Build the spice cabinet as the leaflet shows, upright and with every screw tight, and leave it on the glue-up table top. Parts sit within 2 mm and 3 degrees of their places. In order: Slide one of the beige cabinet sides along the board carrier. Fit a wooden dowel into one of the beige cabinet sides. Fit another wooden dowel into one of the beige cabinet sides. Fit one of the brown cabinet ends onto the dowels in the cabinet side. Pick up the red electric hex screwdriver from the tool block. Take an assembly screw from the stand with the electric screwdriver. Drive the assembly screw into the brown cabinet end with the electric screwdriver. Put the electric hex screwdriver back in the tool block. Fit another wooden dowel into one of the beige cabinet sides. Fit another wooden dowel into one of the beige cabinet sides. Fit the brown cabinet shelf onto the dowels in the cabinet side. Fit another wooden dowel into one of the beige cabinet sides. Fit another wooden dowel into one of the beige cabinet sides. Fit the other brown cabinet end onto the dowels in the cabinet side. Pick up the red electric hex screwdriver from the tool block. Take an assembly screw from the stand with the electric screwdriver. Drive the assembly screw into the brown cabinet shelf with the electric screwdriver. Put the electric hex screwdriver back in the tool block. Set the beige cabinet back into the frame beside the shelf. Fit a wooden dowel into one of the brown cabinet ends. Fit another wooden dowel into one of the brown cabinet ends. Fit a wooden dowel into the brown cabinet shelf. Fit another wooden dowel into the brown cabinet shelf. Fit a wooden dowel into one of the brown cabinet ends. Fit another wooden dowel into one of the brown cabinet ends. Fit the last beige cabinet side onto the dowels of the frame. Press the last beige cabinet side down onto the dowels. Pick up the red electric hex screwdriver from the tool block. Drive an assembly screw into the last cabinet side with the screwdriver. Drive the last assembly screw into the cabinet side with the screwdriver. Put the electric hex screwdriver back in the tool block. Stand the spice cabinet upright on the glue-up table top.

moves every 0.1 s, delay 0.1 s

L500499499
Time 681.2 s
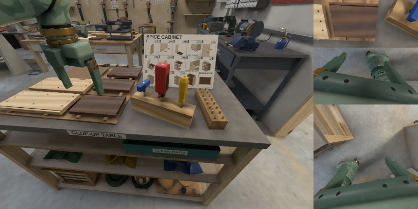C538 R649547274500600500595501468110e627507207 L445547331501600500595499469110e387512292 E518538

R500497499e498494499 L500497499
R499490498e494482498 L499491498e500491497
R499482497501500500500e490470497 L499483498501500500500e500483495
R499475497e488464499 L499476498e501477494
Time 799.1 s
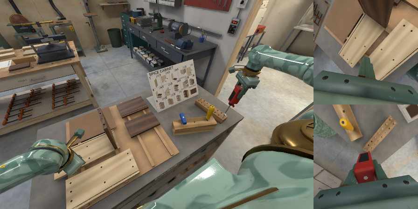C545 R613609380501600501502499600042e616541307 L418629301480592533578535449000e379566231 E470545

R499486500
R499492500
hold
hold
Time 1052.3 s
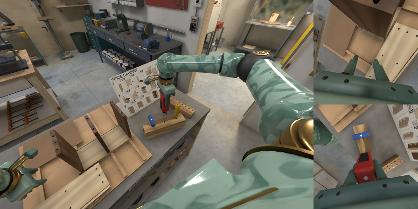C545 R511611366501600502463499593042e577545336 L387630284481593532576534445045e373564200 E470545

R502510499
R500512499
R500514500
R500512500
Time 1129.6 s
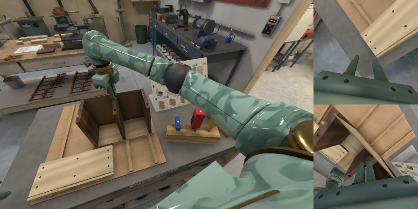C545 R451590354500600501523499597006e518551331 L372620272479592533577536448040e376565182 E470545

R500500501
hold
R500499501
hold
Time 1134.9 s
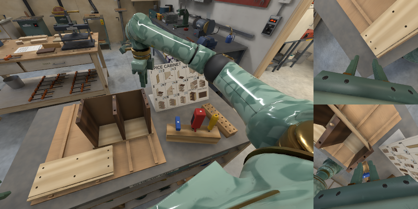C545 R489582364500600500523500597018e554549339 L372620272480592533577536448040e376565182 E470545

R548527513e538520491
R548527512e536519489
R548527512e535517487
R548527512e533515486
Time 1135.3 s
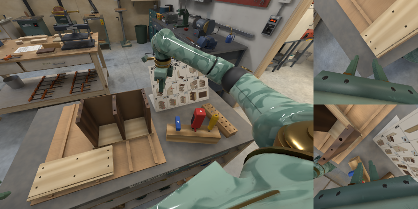C545 R512595370500600500523500597018e574559334 L372620272480592533577536448040e376565182 E470545

R549527512e531514485
R548526513
R547526513
R548527512500500499500
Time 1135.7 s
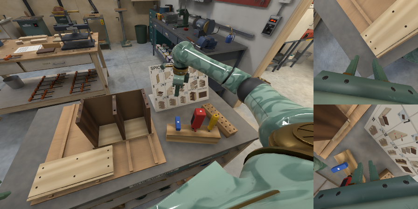C545 R532607376500600500523500597018e587564327 L372620272480592533577536448040e376565182 E470545

R548527512
R547526513
R547526513
R548526513
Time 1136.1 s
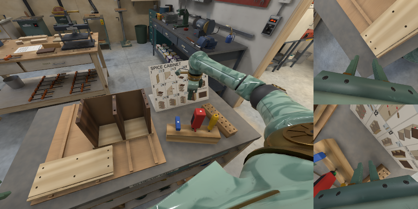C545 R550617381501600499523501597018e593566323 L372620272480592533577536448040e376565182 E470545

R548526513
R548526513
R546526512
R538521510
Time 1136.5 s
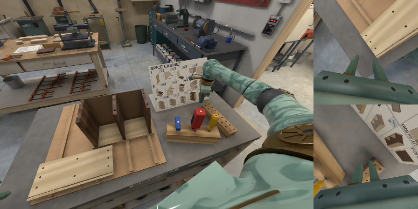C545 R573630387501600499523501597018e597568319 L372620272480592533577536448040e376565182 E470545

R528515507
R514508504
hold
hold
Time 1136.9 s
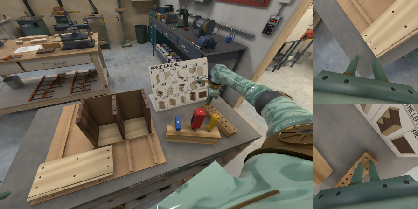C545 R583636389501600499523501597018e596569319 L372620272479592533577536448040e376565182 E470545

hold
hold
hold
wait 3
R498506502501500500500
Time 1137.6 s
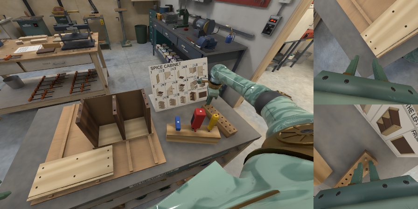C545 R582636389501600499523500597018e596569319 L372620272480592533577536448040e376565182 E470545

R496512503502500501500
R497515502
R499513501
R500508500
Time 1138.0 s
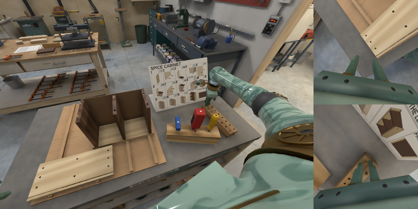C545 R581641390500600501523499597018e593572320 L372620272480592533577536448040e376565182 E470545

hold
hold
R500500499500500500482
hold
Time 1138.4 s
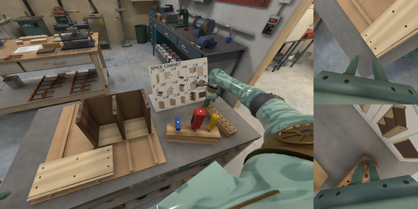C545 R581642390500600501523499597018e593572320 L372620272480592533577536448040e376565182 E470545

hold
hold
hold
hold
R500492500
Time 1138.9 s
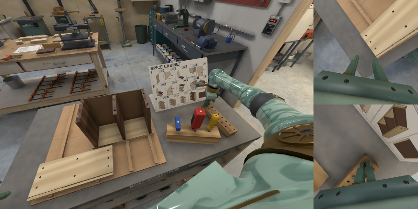C545 R581642390500600501523499597006e593572320 L372620272480592533577536448040e376565182 E470545

R499483500
R496471497
R490464492
R480461483
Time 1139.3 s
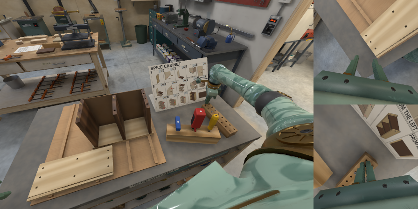C545 R579631389501600502523498597006e598567318 L372620272479592533577536448040e376565182 E470545

R470463476
R465464471
R464464470
R463464470
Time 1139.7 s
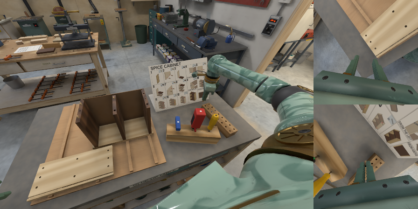C545 R566616378501600502523498597006e605560316 L372620272480592533577536448040e376565182 E470545

R464464472
R464464471
R464464471
R463465472
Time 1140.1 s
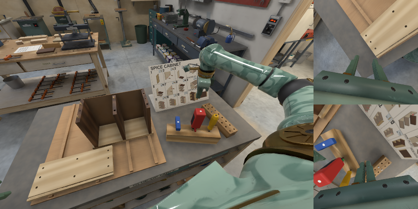C545 R553602368501600502523498597006e605556317 L372620272479592533577536448040e376565182 E470545

R462466472
R460468473500500501500
R458471474
R454475475
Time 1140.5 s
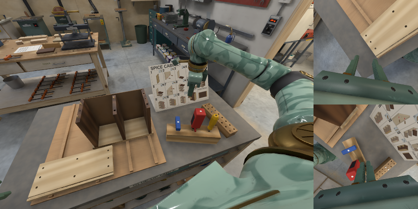C545 R534587355500600503523498597006e598552324 L372620272479592533577536448040e376565182 E470545

R450479477
R447485480
R446490482
R445495485
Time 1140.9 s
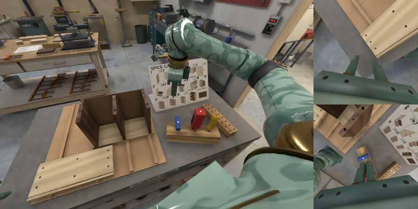C545 R512580346501600502523498597006e581548334 L372620272479592533577536448040e376565182 E470545

R444499487
R444503489
R444505490499501501500
R443506490e444506502
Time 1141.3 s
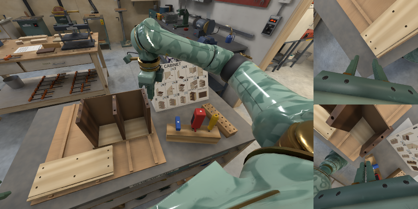C545 R489581341501600501523498597006e558547339 L372620272479592533577536448040e376565182 E470545

R443506490500500501500e444507498
R444506490e445506494
R446506491e447505490
R456505493500500501500e457504489
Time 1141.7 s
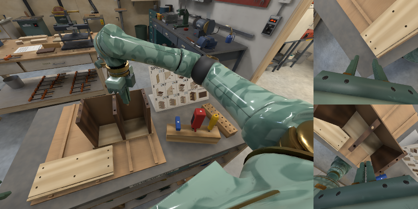C545 R465583337501600501524499597006e535549337 L372620272479592533577536448040e376565182 E470545

R467504494e468504490
R483502497
hold
hold
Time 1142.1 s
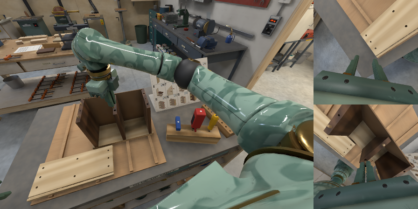C545 R456584336501600501524499597006e526549334 L372620272480592533577536448040e376565182 E470545

hold
hold
hold
hold
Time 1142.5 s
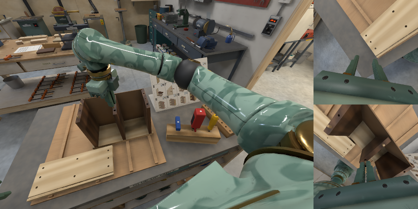C545 R456584336500600501523499597006e526550334 L372620272480592533577536448040e376565182 E470545

hold
R500501500
R499503500
R498505500
R498505500500499500500
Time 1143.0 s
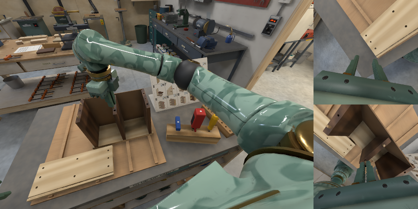C545 R456586336500600501523499597006e526551334 L372620272480592533577536448040e376565182 E470545

R498505499
R499505499
R499505500
R500505500
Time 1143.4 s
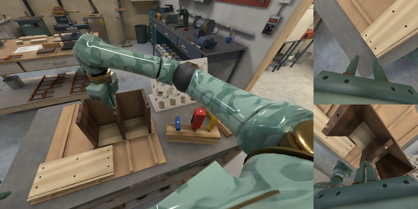C545 R455588336500600501523499597006e525552334 L372620272480592533577536448040e376565182 E470545

R500507500
R500510500
R500500501
hold
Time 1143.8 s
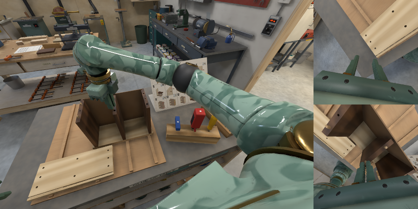C545 R454588336500600501523499597006e525552334 L372620272479592533577536448040e376565182 E470545

hold
hold
hold
hold
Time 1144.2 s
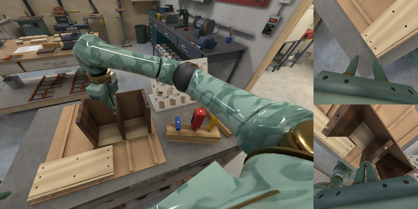C545 R455588336500600501523499597006e525552334 L372620272480592533577536448040e376565182 E470545

hold
R501501500
R501502500
R501503500
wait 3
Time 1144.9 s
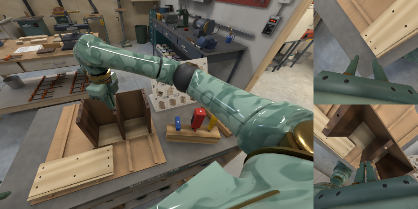C545 R455588336500600501523499597006e525552334 L372620272480592533577536448040e376565182 E470545

hold
hold
hold
R502503500
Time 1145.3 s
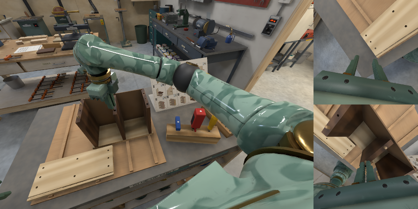C545 R455588336500600501523499597006e525552334 L372620272480592533577536448040e376565182 E470545

R501503499
R500503498
R500503499
hold
R499503500
hold
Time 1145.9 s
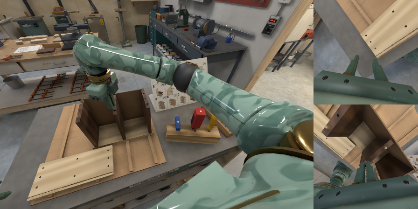C545 R454588336500600501523499597006e525552334 L372620272480592533577536448040e376565182 E470545

R500503501
R501503502
hold
hold
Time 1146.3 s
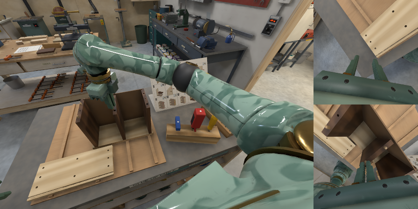C545 R455588336500600501523499597006e525552334 L372620272480592533577536448040e376565182 E470545

R502503502
hold
R503503502
R503503501
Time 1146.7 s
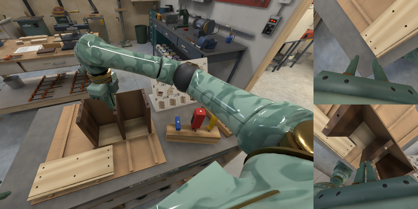C545 R455588336500600501522499597006e526552334 L372620272480592533577536448040e376565182 E470545

R502503499
hold
R502504498
R501504497
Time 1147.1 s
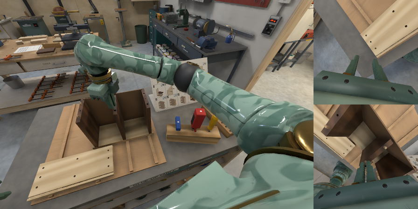C545 R455588336500600501523499597006e526552334 L372620272480592533577536448040e376565182 E470545

R500503496
hold
R499503496
R498503496
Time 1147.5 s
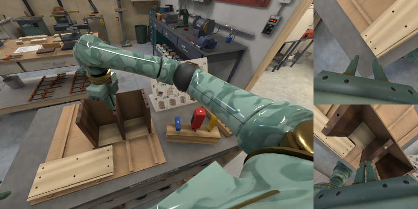C545 R455588335500600502523498597006e525552334 L372620272480592533577536448040e376565182 E470545

R498503497
R497503498
R497503499
R498503500
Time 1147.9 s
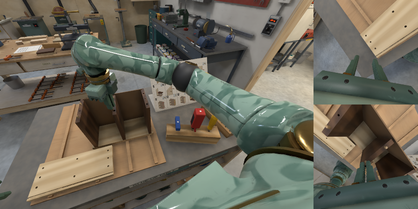C545 R454588335501600501523498597006e524551334 L372620272479592533577536448040e376565182 E470545

R498503501
R498502502
R498503503
R500503504
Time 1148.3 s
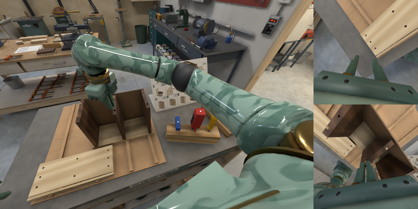C545 R454588336501600501523499597006e524551333 L372620272480592533577536448040e376565182 E470545

R502502504
R503503503
R503503503
R504503503
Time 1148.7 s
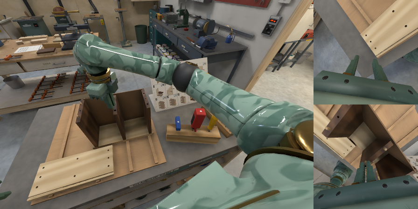C545 R454588337500600501522499597006e525552334 L372620272480592533577536448040e376565182 E470545

R504503502
R504503501
R504503500
R504503499
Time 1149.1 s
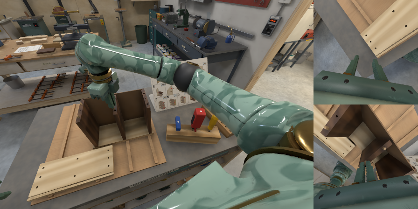C545 R455588337500600501523499597006e526552334 L372620272480592533577536448040e376565182 E470545

R503503498
R503504497
R502503496
R501503496
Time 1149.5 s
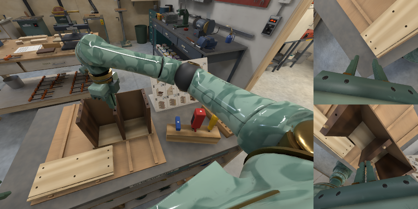C545 R456588336500600502523498597006e527552334 L372620272480592533577536448040e376565182 E470545

R501503495
R500503495
R499503496
R498503496
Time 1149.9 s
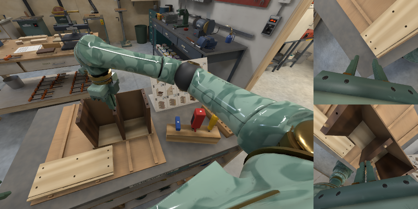C545 R456588335500600502523498597006e526551334 L372620272480592533577536448040e376565182 E470545

R498503495
hold
R497503496
R496503497
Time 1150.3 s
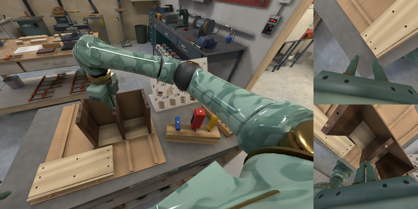C545 R455588335501600502523498597006e525551334 L372620272479592533577536448040e376565182 E470545

R496503497
hold
R497502499
R497502500
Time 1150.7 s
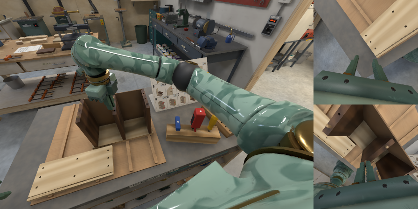C545 R454588335501600501523498597006e524551334 L372620272479592533577536448040e376565182 E470545

R497503500
R498503501
R499503502
R499503503
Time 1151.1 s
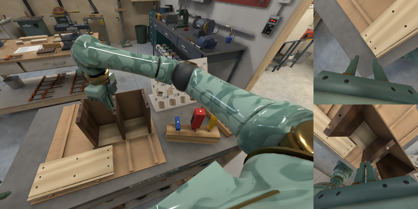C545 R454588335501600501523499597006e524551334 L372620272479592533577536448040e376565182 E470545

R498503503
R499503504
R500502504
R500503504
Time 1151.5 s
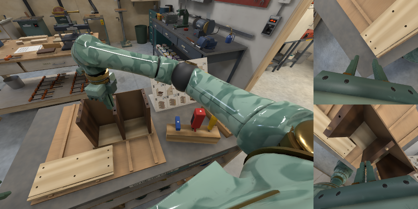C545 R454588336501600501523499597006e524551334 L372620272480592533577536448040e376565182 E470545

R500503504
R501503503
R502503503
R502503503
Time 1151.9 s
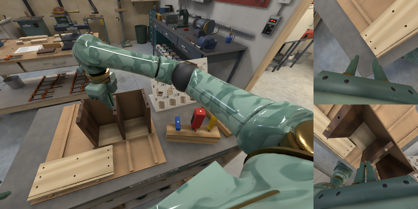C545 R454588336500600501523499597006e525551334 L372620272480592533577536448040e376565182 E470545

R502503504
R503503504
R504503503
R503503503
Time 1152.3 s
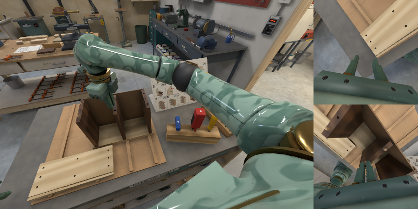C545 R454588337500600501523499597006e525551334 L372620272480592533577536448040e376565182 E470545

R503503502
R504503501
hold
R503503501
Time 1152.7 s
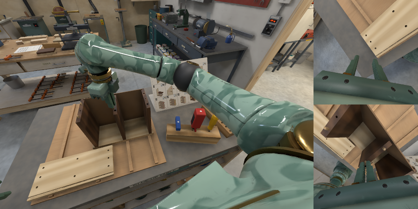C545 R455588337499600501523499597006e526551334 L372620272480592533577536448040e376565182 E470545

R504503500
R504503499
hold
R503503498
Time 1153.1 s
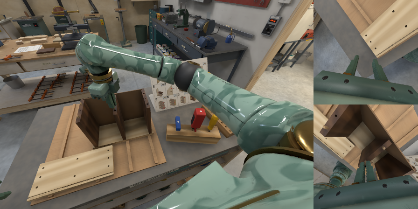C545 R455588337500600501523499597006e527551334 L372620272480592533577536448040e376565182 E470545

hold
R503503497
R502503497
R502503496
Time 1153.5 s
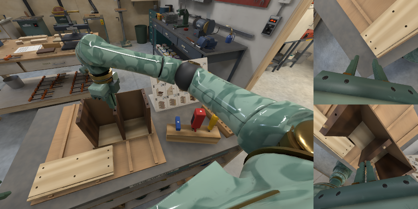C545 R456588336500600502523498597006e527551334 L372620272480592533577536448040e376565182 E470545

hold
R501503496
hold
R500503496
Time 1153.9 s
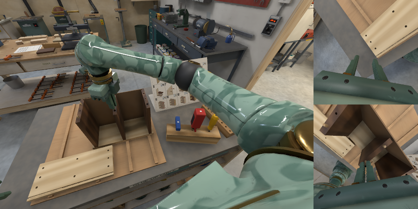C545 R456588336500600502523498597006e527551334 L372620272480592533577536448040e376565182 E470545

R500503496
R500503496
R499503496
R499503496
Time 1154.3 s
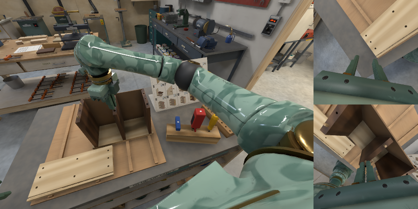C545 R456588335500600502523498597006e527551334 L372620272480592533577536448040e376565182 E470545

R499503496
R498503496
R497502495
R497503495
